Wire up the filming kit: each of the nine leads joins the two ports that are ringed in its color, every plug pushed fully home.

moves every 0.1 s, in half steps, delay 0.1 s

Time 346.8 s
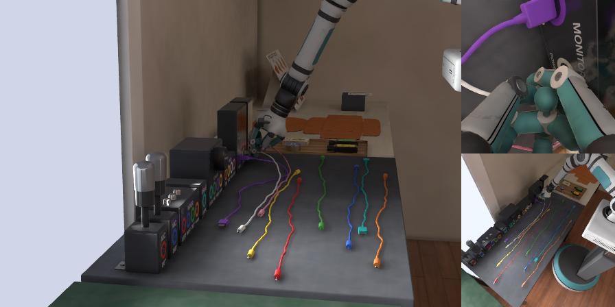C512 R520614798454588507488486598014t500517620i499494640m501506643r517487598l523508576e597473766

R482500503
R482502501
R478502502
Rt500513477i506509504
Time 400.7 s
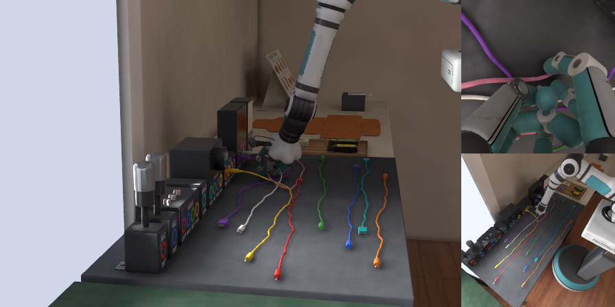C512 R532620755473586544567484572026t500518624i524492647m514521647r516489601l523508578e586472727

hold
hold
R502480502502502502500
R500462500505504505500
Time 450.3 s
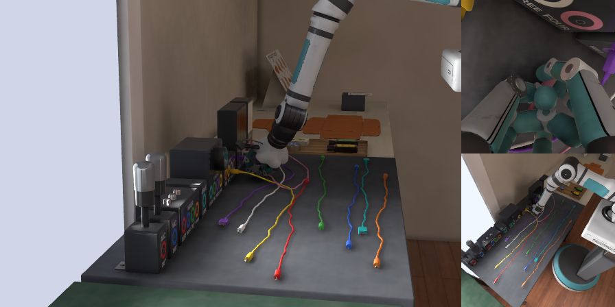C512 R521621759466579551566481573024t500515623i517492644m516520646r516488601l523508578e584479726

Ri510497499m504507499
Ri509498501m500501501
R502498502t500513477i505500502m498498501
Ri501502503m497497501
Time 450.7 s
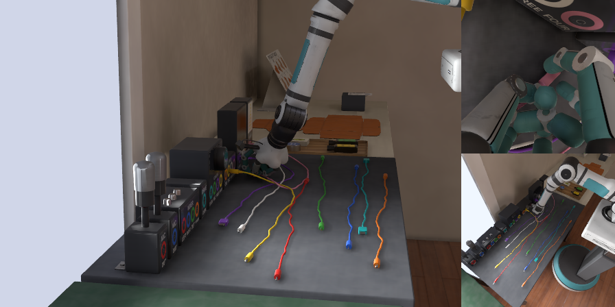C512 R521621759466579551566481573027t500515624i527490644m518524646r516488601l523508578e584479726

hold
Ri498501501
Rt500513478
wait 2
R502484502t500513477
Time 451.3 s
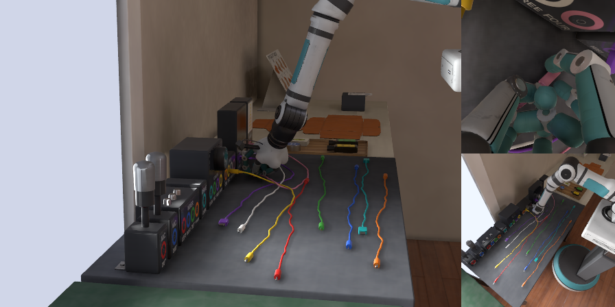C512 R521621759466579551566481573025t500515623i525491646m516522646r516488601l523508578e584479726

R502470502500498502500
R507466503502492502500
R511470506505484503500
R514478512507478505500t500513478
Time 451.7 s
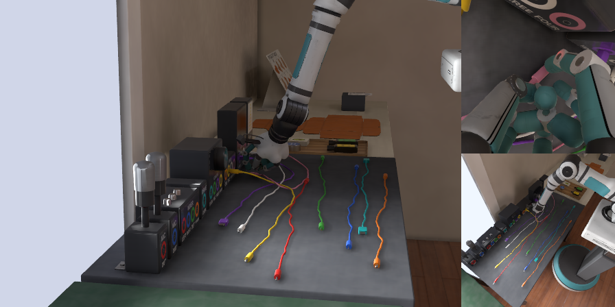C512 R521617759464578551564481574025t500515623i525491646m516522646r516488601l523508578e585474726

R514482512507476507500
R514486510505480507500
R509488506503484506500
R507494503
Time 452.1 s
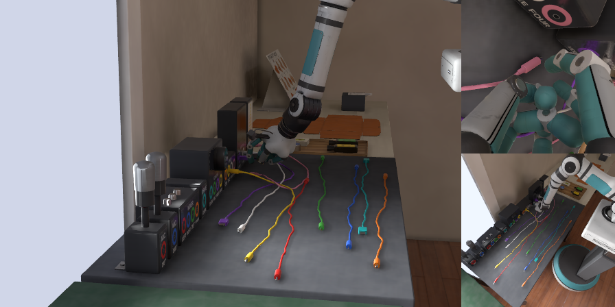C512 R524612761452574548551479583026t500515623i525491646m516522646r516488601l523508578e587469729

hold
Rt500513477
Rt500513478
Rt500499503r495497508
Rt500479518r493500512
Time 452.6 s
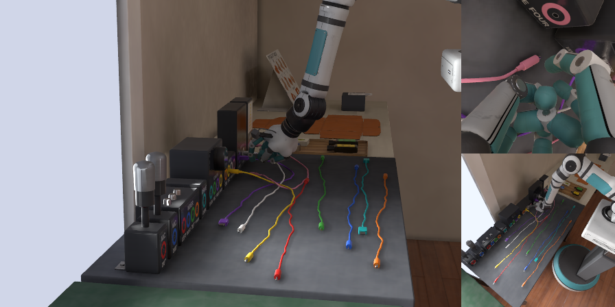C512 R524612761451573547549479585025t500515623i525491646m516522646r516488601l523508578e587469730

Rt500481511r493500512
Rt500481509r494502511
Rt500480506r497502508
Rr499502507
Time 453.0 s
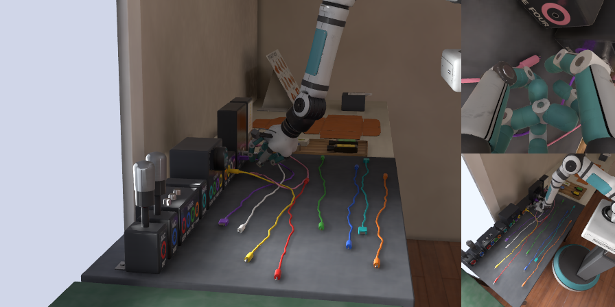C512 R524612761451573547549479584018t500490640i525491646m516522646r508489619l521507591e587469730

Rr499502507
Rt500497501r499502507
Rt500499501r498502506
Rt500499501r498502505
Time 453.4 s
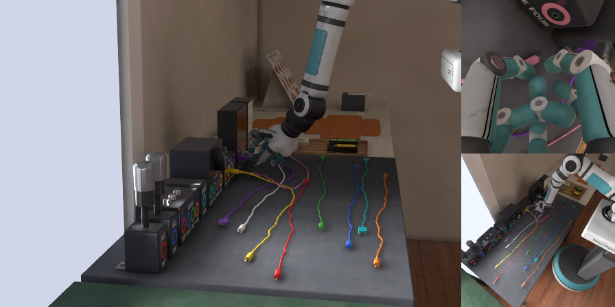C512 R524612761451573547549479584022t500480643i525491646m516522646r505492629l520507593e587469730

Rt500498502
Rt500498502
Rt500497502
Rt500507502r504495490
Rt500521494r507491485
Rt500530480r507491484
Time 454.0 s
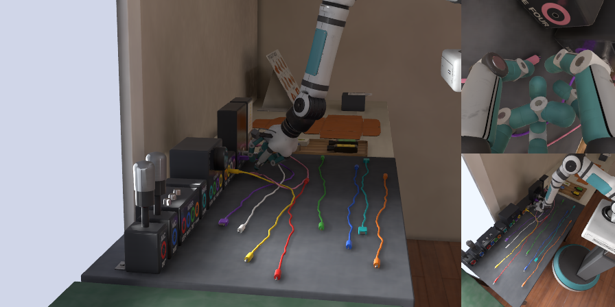C512 R524612761451573547549479584022t500482646i525491646m516522646r507490626l520507593e587469730

Rt500533470r505494486
Rt500528470r502494488
Rt500523473r500494488
Rt500522470r499494488
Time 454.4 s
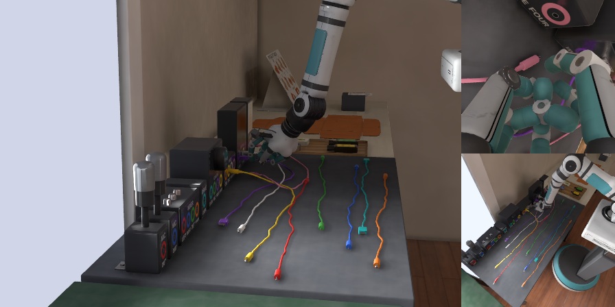C512 R524612761451573547549479584019t500508630i525491646m516522646r513488614l522507588e587469730

Rt500520470r500494487
Rt500519473r499494487
Rr499493486
Rr499493485
Rt500518473
Rt500518472r499493485
R500500502t500517471r499492484
R498504500502506502500
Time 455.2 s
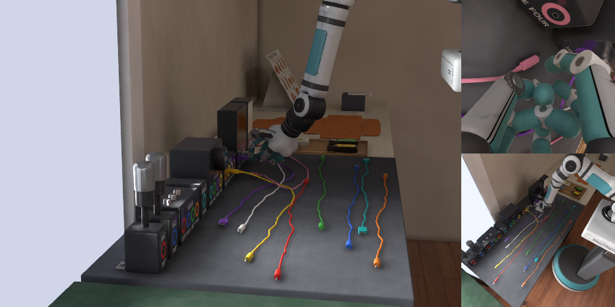C512 R524612761451573547549479584020t500511628i525491646m516522646r513491608l522508585e587469730

R493508497503514504500t500517474
R489516494505522503500t500517475r499493486
R485520495505526503500
R489528494505522503500t500517474
